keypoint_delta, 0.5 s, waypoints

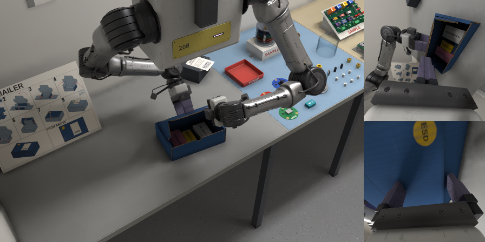R -7 1218 1288, 30 71 -64, -30 71 64, 94. L 86 1091 1160, -35 57 74, 24 82 -52, 0. Base. Camera 2151, -1 70 71, 100 2 0

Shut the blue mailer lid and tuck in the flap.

R500500499500501499500501499 L495522507502504498499496503
